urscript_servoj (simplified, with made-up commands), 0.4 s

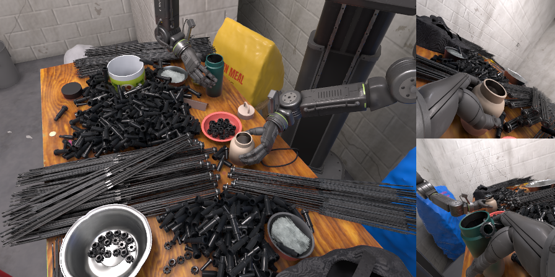R joints 10 82 -100 79 21 69 69, 117 -376 91, -30 79 -54, 92 38 4, 81, tips 12 -11 103, 17 89 104, 3 90 105, -11 90 102, -23 86 87. L joints 13 -5 -86 61 108 56 4, 356 -199 50, 47 -81 -35, -87 -50 0, 59, tips 13 -5 104, 17 -75 105, 4 -77 105, -10 -77 102, -22 -75 91. Torso joints 793. Camera 872 -88 703, -60 -24 -76, -38 92 1
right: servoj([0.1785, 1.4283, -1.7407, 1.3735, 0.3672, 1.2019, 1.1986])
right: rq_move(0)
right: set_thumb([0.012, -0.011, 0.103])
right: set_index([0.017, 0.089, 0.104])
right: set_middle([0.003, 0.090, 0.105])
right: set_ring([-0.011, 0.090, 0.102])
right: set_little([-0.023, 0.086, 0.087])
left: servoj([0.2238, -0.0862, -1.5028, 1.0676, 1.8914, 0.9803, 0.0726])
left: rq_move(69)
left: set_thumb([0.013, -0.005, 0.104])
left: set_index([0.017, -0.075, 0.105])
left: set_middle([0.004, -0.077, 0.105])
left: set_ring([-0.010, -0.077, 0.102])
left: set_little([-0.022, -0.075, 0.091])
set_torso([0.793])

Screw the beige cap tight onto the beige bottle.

right: set_thumb([0.012, -0.011, 0.104])
right: set_index([0.017, 0.090, 0.104])
right: set_ring([-0.011, 0.091, 0.102])
right: set_little([-0.024, 0.086, 0.087])
left: servoj([0.2239, -0.0865, -1.5035, 1.0657, 1.8894, 0.9803, 0.0784])
left: rq_move(115)
left: set_thumb([0.015, -0.053, 0.089])
left: set_index([0.016, -0.049, 0.101])
left: set_middle([0.004, -0.061, 0.103])
left: set_ring([-0.009, -0.068, 0.102])
left: set_little([-0.021, -0.074, 0.092])
